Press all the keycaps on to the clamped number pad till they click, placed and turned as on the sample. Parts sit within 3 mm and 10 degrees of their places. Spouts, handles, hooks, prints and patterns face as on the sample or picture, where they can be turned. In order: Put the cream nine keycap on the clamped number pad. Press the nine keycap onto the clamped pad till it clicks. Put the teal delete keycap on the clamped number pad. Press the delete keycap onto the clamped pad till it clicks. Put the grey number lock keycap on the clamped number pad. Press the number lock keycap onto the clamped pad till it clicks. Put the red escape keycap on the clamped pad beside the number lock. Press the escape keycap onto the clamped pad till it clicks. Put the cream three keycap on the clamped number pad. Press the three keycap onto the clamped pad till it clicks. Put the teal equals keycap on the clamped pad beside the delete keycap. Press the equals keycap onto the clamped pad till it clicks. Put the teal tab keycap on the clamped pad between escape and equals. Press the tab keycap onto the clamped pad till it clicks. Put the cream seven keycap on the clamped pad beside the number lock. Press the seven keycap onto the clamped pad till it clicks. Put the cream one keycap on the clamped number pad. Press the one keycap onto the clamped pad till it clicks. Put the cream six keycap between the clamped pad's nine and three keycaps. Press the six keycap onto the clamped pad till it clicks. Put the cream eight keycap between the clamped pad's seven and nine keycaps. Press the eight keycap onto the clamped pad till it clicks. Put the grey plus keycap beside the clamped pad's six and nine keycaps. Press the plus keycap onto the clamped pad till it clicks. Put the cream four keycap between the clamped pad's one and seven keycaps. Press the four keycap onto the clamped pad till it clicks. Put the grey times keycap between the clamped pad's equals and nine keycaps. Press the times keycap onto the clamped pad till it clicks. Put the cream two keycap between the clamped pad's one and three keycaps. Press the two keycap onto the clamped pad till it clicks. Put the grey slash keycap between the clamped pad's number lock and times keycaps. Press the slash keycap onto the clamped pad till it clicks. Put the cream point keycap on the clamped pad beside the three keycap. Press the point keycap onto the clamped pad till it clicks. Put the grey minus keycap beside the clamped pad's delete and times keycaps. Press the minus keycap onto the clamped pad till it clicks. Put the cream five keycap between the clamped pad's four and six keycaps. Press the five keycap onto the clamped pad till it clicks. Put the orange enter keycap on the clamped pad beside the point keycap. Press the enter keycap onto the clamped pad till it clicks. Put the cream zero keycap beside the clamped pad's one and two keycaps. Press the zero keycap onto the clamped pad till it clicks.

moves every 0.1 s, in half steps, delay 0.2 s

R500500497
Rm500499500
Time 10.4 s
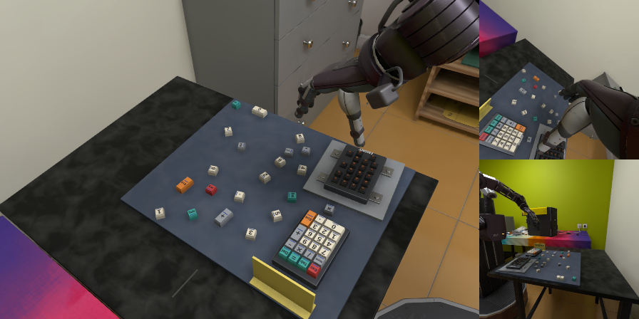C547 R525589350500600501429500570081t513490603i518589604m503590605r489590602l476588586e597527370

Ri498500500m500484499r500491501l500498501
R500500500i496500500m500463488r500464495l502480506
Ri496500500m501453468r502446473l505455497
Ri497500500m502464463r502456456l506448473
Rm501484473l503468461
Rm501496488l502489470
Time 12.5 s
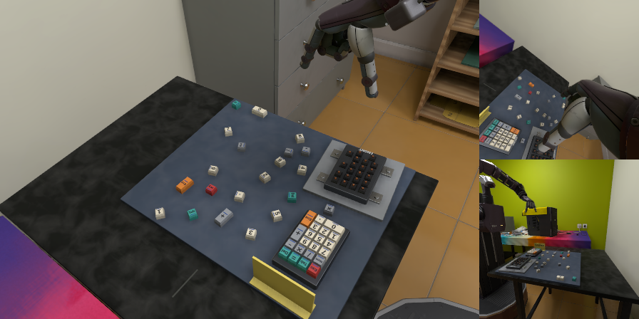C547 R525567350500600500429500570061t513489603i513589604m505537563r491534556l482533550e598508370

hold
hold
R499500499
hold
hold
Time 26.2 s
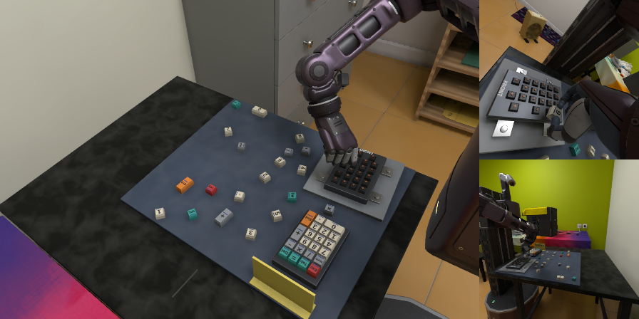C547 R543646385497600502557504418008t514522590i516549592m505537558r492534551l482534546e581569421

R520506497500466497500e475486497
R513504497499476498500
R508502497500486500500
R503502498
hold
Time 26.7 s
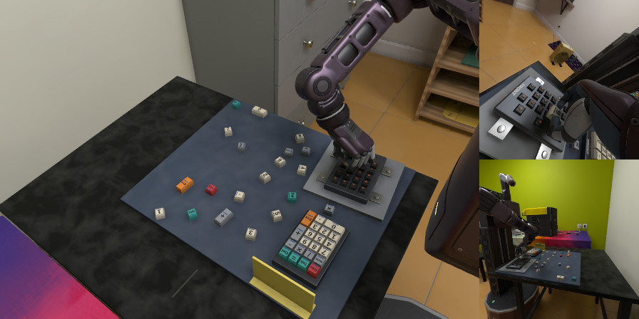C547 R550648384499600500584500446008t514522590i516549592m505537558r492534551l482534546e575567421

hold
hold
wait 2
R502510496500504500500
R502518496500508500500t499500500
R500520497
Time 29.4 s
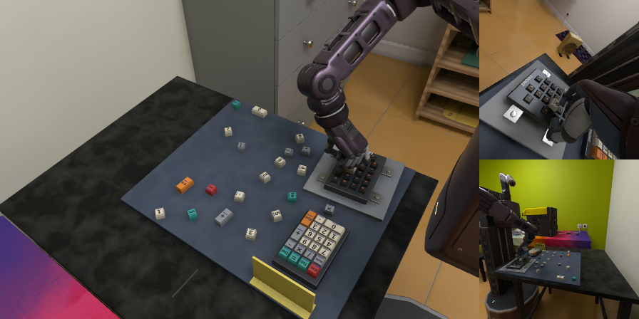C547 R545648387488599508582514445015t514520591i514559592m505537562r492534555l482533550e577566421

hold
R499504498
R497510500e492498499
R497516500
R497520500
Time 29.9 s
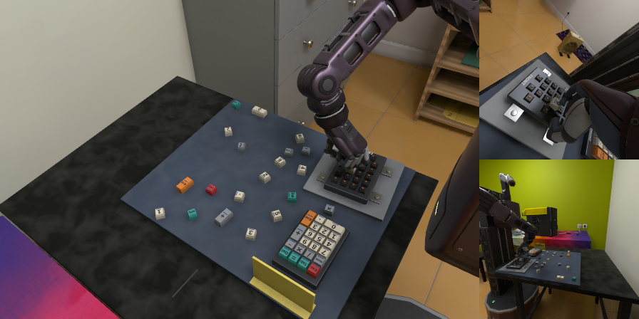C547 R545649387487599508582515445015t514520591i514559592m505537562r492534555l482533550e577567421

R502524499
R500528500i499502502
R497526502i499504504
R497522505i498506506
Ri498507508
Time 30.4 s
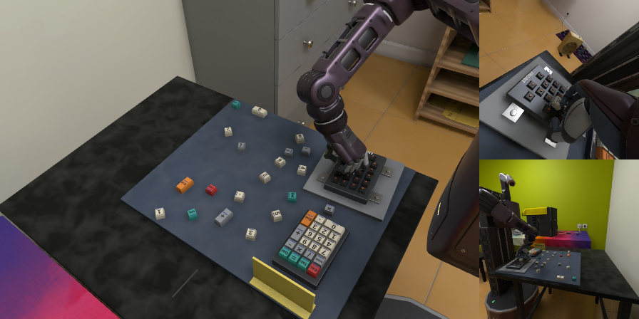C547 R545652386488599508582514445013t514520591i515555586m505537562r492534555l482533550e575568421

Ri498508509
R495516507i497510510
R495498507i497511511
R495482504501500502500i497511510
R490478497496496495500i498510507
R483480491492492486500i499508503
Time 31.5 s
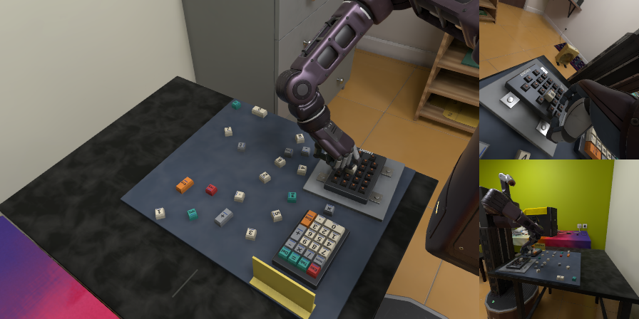C547 R538648384498600501589502454018t514520591i513563594m505537562r492534555l482533550e563566418

R440536466500472500500i500499500e423528449
R453536473500478503500e446528458
R464528477500482503500e453518461
R475520484501488502500e465508469
R484516490500492500500e478504479
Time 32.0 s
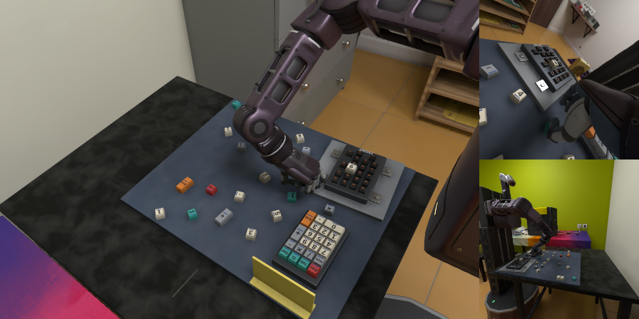C547 R521655375500600500598500479016t514520591i514559592m505537562r492534555l482533550e539570404

R493506495e490498490
R499502496e498496497
hold
hold
R500508500501498502500t501505500i501494500
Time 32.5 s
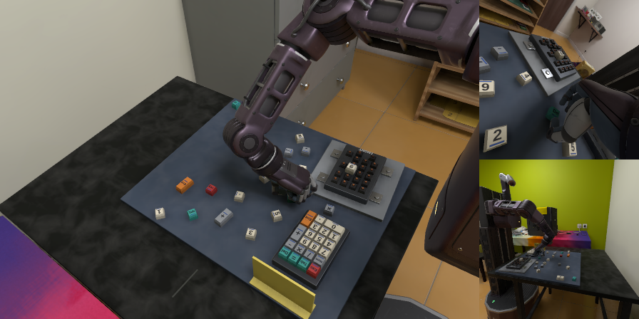C547 R517659372500600499599500485016t514520591i514559592m505537562r492534555l482533550e534571399

R499514498501496502500t500504500i500498500
R500512497502496499500t500502499i500498499m500500499r500500498l500500499
Rt500507500i500495500m500500501r500499500l499500500
Rt500502500r500500501l500500501
Rt500502500m500500501r500500501l500500501
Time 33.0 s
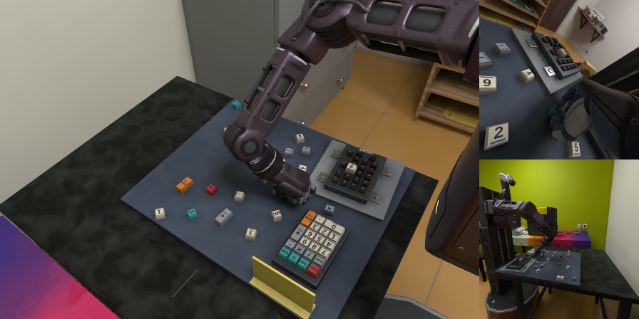C547 R517661372500600500599500487011t514523590i514556592m505537562r492534555l482533550e533572399

Rt500497499i500499499
Rt500500499i500498499m500500498r500500498l500500498
Rm500500497
Rt500502499i500497499r500500497
Rm500500497l501500498
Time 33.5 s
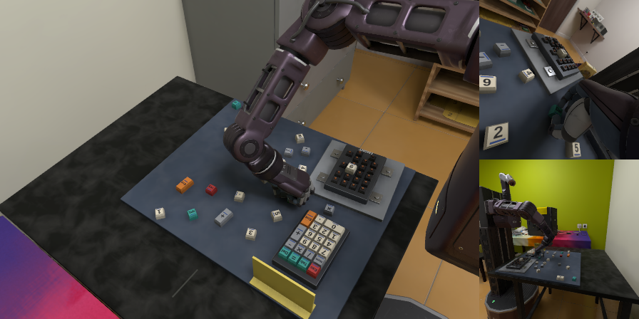C547 R517661372500600500599500487007t514524590i515552591m505536562r492534555l482533550e533572398

Rr500500498
R502498499500502500500r500501498
R503490500500508500500m500500499l500501499
R507482499500518500500
R514476502500534500500
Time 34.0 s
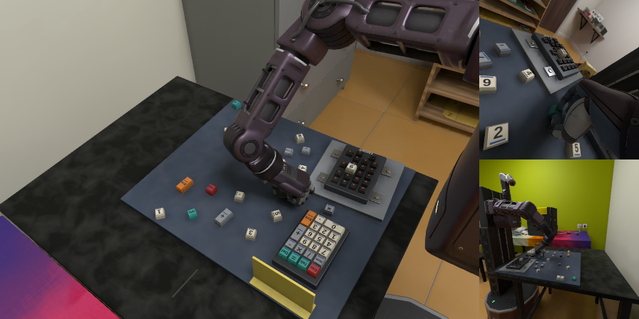C547 R517661372500600500599500487007t514525590i515552592m505537558r492534552l483533547e533572399

R519474505500548500500
R525474506500564500500e553478545
R531474506500580500500e572482552
R535472508500588500500e603502562
R537472509500592500500e625512561
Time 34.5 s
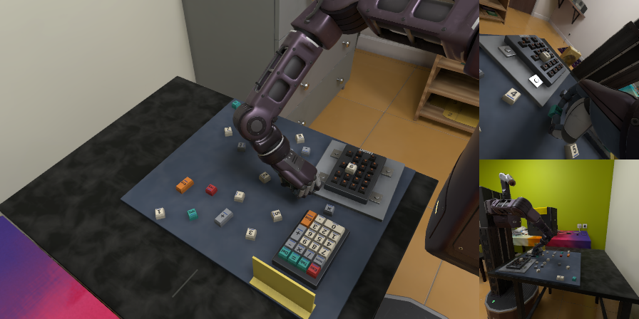C547 R521655374500600500588500453007t514525590i515552592m505537557r492535551l482534546e542568407

R540472509500596500500e632506551
R537470509500596500500e638500539
R535474508499592498500e630496525
R533484507499584498500e614496512
R531494506499574498500e601506502
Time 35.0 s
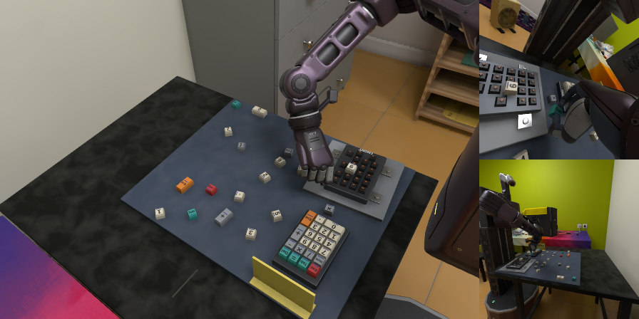C547 R531648376499600501523501403007t514525590i515552592m505537557r492535551l482534546e573568420

R525502506500562500500
R520506502500550500500
R516506500500540500500e553508493
R511506501500526500500e538512493
R506508501500516500500
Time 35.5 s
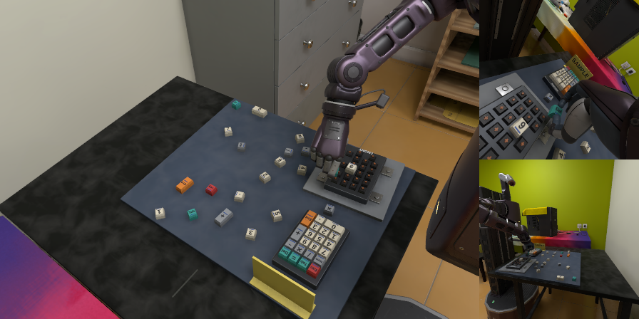C547 R538647378500600501461501408007t514525590i515552592m505537557r492535551l482534546e597569421

hold
hold
hold
R500500500
hold
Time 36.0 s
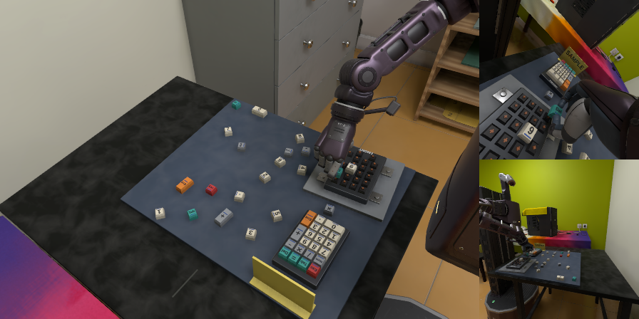C547 R540648379500600500448500414007t514525590i515552592m505537557r492535551l482534546e603570420

hold
R500500497
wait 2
R500512500500506500500
R501522502500510500500t500501500
R500522500
R499514498r500500501
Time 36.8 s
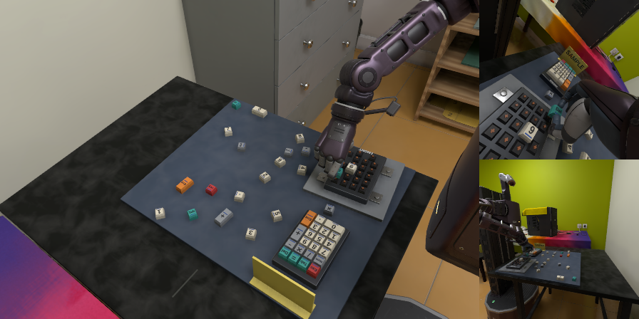C547 R540649379500600500447500415007t514525590i515552592m505537557r492535551l482534546e603571420

R499508498m500500501
hold
hold
Rl500500501
Ri500498499
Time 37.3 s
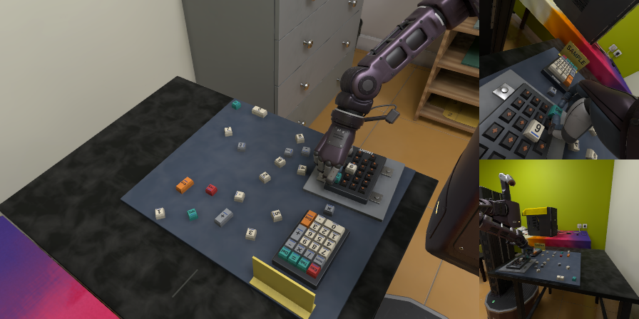C547 R540653379500600500445500417007t514525591i515552592m505536558r492535552l482534546e602572420

Rt500501500i500499500l500499500
Rt500499500i500501500l500500499
Rt500496501i500503500
Rt499494500i499506500
R500494497t500496500i499507500m500500502r500500501l500500501
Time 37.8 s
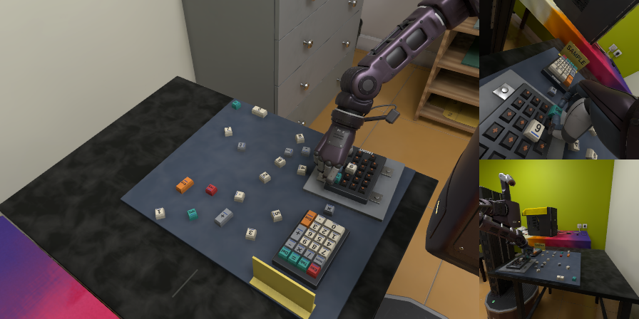C547 R540653379500600500445500417008t514524591i515552592m505536558r492535552l482533547e602572420

R500486497502500499500m500500503r500500502
R500480500505500496500m500500503
R502480506509500493500r500500502l500500501
R508488517517500489500m500500501l500500501
R514494524518500488500m500500501r500499502l501499502e509498498
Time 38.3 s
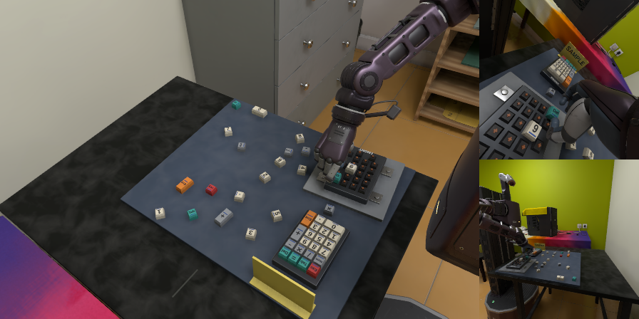C547 R540650379502600503445503417016t514520591i514560592m505536561r492535554l482534547e603571420

R511498517512500493500l501499502
Rl500500501
Rl500500501
hold
hold
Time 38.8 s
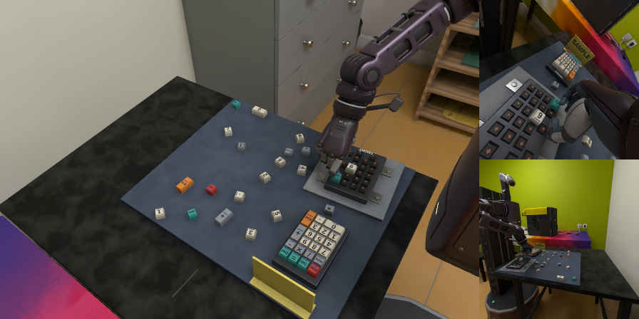C547 R543648384508599513445515418016t514519591i514560592m505536562r492534556l482533550e604570420

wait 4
R500504500
R501510502
R500516500
R499520498
R500524497
R503530500
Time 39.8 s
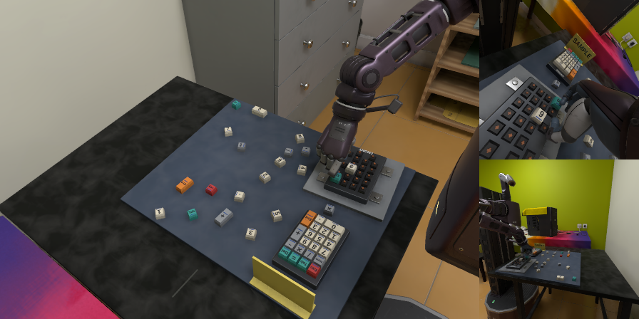C547 R543650384508599513445515418016t514519591i514560592m505536562r492534556l482533550e603571420

hold
R507522505502500496500i499504506
Ri498506508
Ri498507509
R507518505i498508510
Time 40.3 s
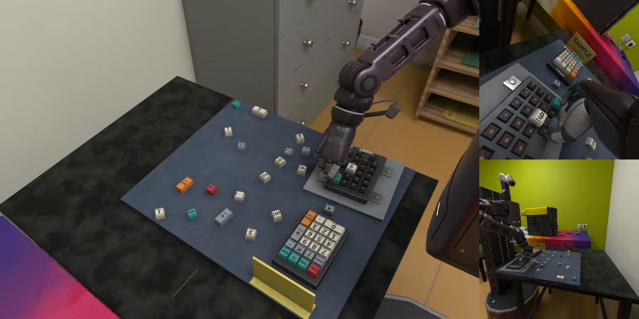C547 R542652383506599511445513418014t514519591i515556586m505536562r492534556l482533550e602572420

R507500505i498509510
R507482505502500496500i498510510
R498478507494504502500i498509506
R485478510489510509500
R465486520487520513500i500498497
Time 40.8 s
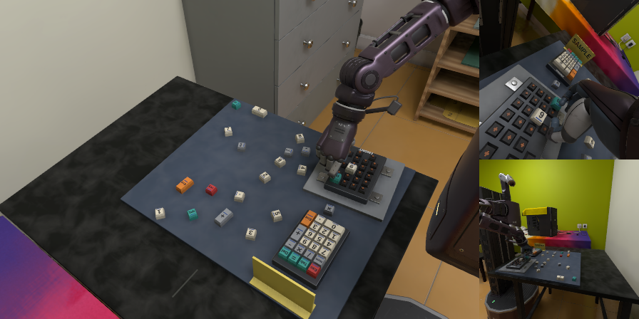C547 R543650384508599511445513418016t514520591i514560594m505536562r492534556l482533550e604571420

R447496530489532512500i501495495
R426506541494544505500i501495496e465502507
R409514549498556501500e442500510
R396518555500562500500e426500510
R392518557501566502500i500499499e423508505
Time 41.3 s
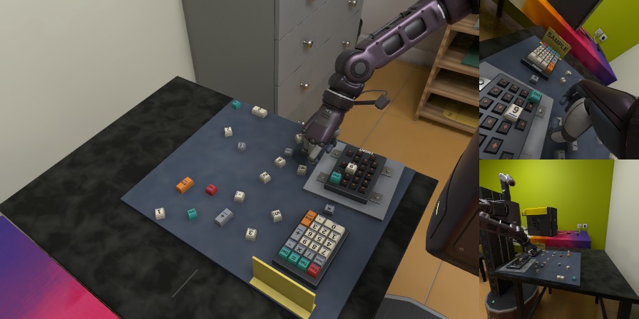C547 R532648390501600500427501432017t514519591i514561593m505536562r492534556l482533550e603571420

R392518557501566502500e426518500
R401518553501562502500
R412518547501554502500
R427518540501546502500
R441520532503538500500
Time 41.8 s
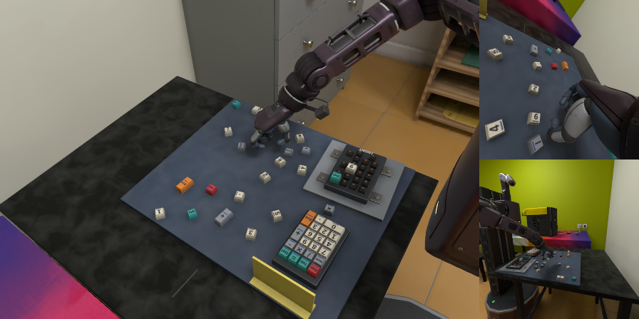C547 R505653405501600499402501482016t514520591i514559591m505536562r492534556l482533550e583575421

R455520523503530500500
R470518516503520500500
R482512509501512502500
R491506505
hold
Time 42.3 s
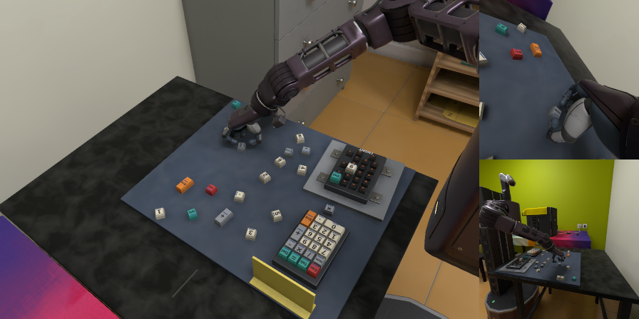C547 R490658413501600500401501513016t514520591i514559591m505536562r492534556l482533550e572583418

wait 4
R502498499
hold
hold
hold
R500508500t500510500i501490500
R500514500500498500500t500502499i500497499m500500499r500500499l500500499
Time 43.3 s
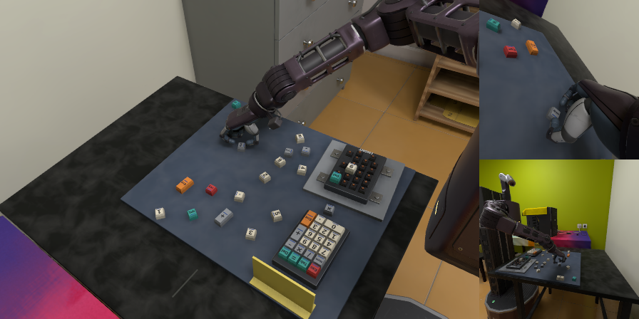C547 R489659414500600500401500515016t514520591i514559591m505536562r492534556l482533550e571584418

R499512498t500503500i500497500m500501500l501500500
Rt500501500i500499500m500501500l501500500
Rt500499499i500496499m500500499l500500499
R502498499t500501500i500496500m500499500l499500500
Rt500503500i500496500
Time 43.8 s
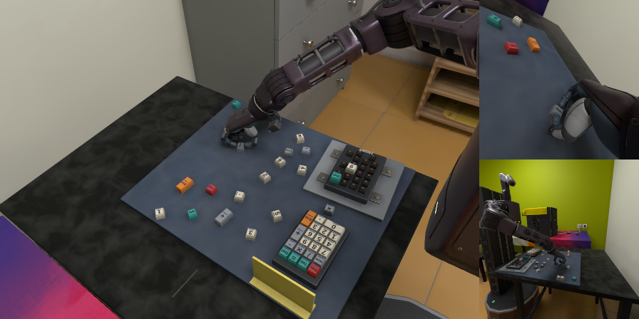C547 R489661414500600500401500514008t514525591i515554592m505537562r492534555l483533550e571585417

Ri500497501m500500501r500500501l500500501
Rt500500499i500499499
Rt501501498i501498498m500500498r500501499l501500499
Rt501502498i501496498r500500498l501500498
Rt501503499m500500497r500500497
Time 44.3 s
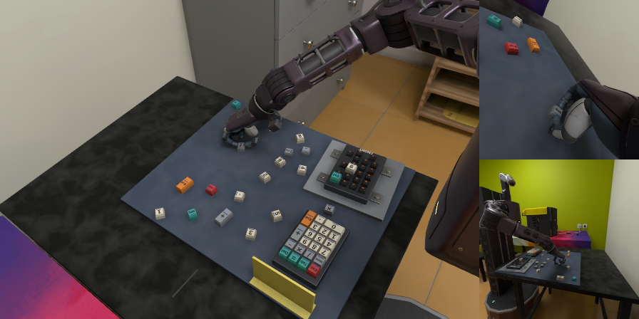C547 R489661414500600500401500514007t514524591i515551592m505536562r492534556l482533550e571585417

R500498497i500497499l500500498
R505492493502498499500t500503499m500500498r500500498
R511482491502494499500
R525476483500486500500
R541476475500478500500
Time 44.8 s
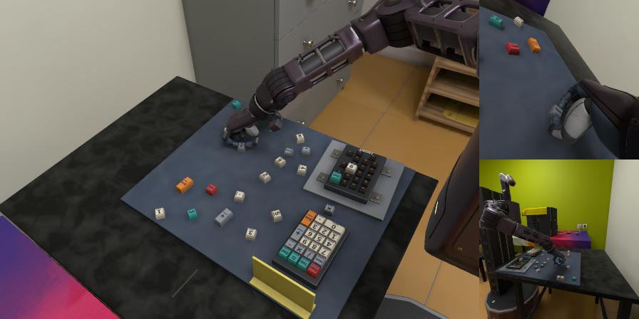C547 R490660414501600500401501513007t515525591i515551592m505536558r492534552l482533547e571584417

R560476463500470500500m500501499r499501499l500501499e550470514
R575478453500462500500e557464514
R586478447500456500500e563460511
R596476441499450498500
R600474439499450498500
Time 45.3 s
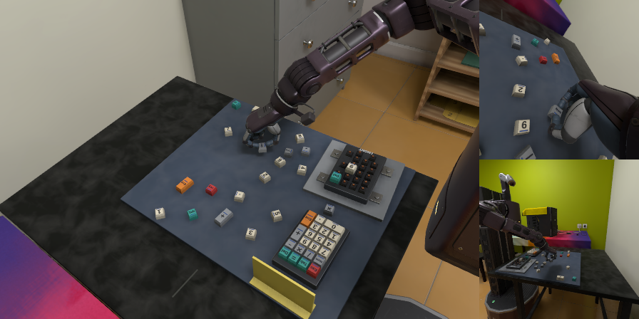C547 R504654405500600501401500488007t515525591i515551592m505537557r491534551l482534546e582578420

R598474437497450500500
R600476436499448498500
R600476439500448500500
R592482442500452500500
R583490447499456498500
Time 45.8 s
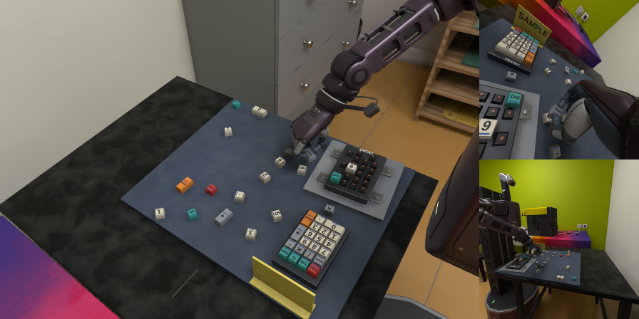C547 R530648390500600501416501445007t515525591i515551592m505537557r491534551l482534546e601569421

R574496454499462498500
R561500461499466498500
R551504467499472498500
R540508473499478498500
R526510482500486497500
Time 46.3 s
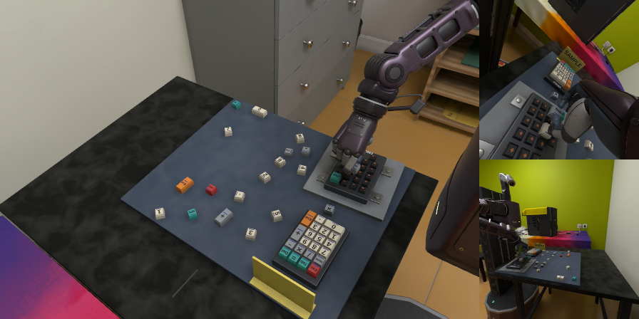C547 R550646378499600501441500420007t515525591i515551592m505537557r491534551l482534546e616569417

R514510489500492497500
R506508495
hold
R499500498500500500500
hold
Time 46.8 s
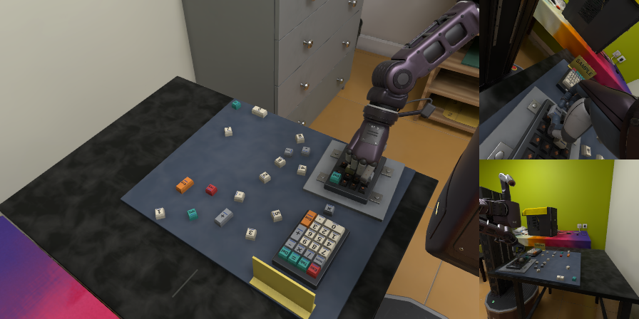C547 R555648375500600500448501414007t515525591i515551592m505537557r491534551l482534546e618570416

hold
hold
hold
R497500500
hold
R499500498
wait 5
R500512500500498500500
R500522500500496500500t499502499
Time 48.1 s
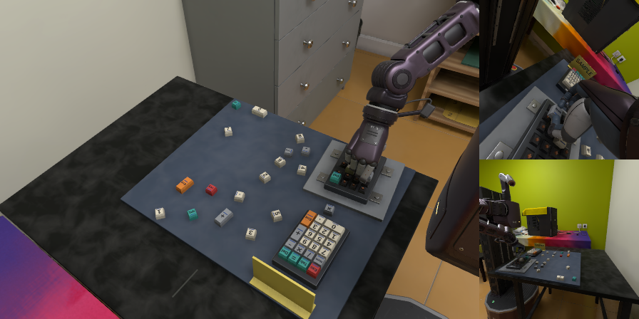C547 R555648375500600500448500414007t515525591i515551592m505537557r491534551l482534546e617570416

R500522500m500500501e496512501
R499514498
R500506497r500500501l500500501
R499502498
Rt501502499i500498499
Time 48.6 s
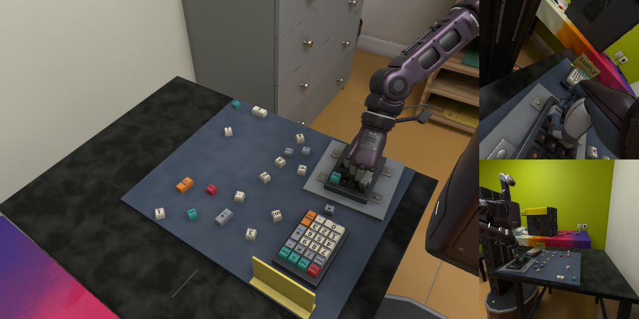C547 R555652375500600500450500413007t514525591i515551592m505537558r491534551l482534546e616572416

hold
hold
Rt500501500i500499500
R499502498t499499500i500501500
Rt499496501i500503500
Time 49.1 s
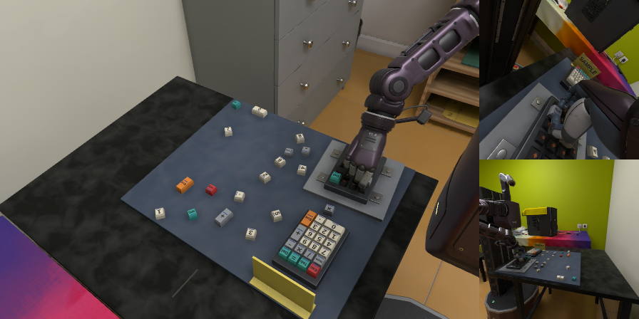C547 R555652375500600500450500413007t514525591i515551592m505537558r491534552l482534547e616572416

R500500500t499494501i499506500
R500492500t500495500i499507500m500500502r500500501l500500501
R499484498t500498499m500499503r500500502l500499502
R500482500506498498500m500499503r500499502
R502482506512498493500m500500502r500500502l501499502
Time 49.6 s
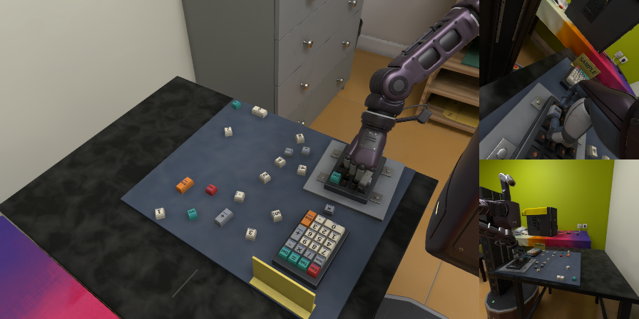C547 R555652376500600500450500413016t513519591i514558592m505537559r491534553l482534548e616572416

R508488517517500489500
R511494524517502489500m500500501r500500501
R508498519512500493500
hold
hold
